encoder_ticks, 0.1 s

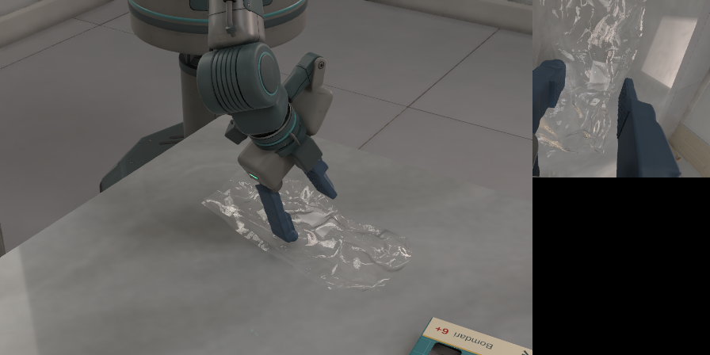R joints 7 80 62 31 63 -56, 632 40 506, -27 49 -83, -40 73 56, 66. Torso joints 25. Camera 1603 -235 1127, -84 17 -51, 20 98 0
2127,2956,2750,2395,2767,1410,66,25

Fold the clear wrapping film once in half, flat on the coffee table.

2127,2968,2743,2397,2760,1408,66,25
